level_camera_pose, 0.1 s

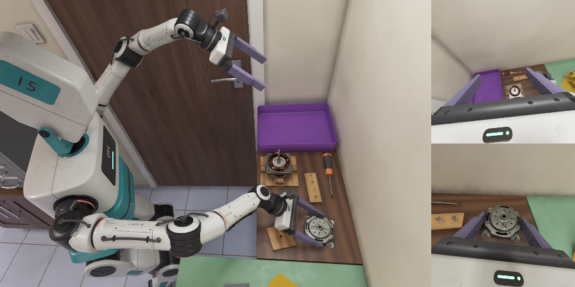R 217 949 384, 76 61 -23, -28 0 -96, 100. L 65 503 709, 76 65 -11, -14 0 -99, 128. Base. Camera 970, -11 75 65, 99 15 0
R554737346576561477472500404100 L516626427576565489486500401128 B500500500

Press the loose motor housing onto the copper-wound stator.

R554738346576561477472500404090
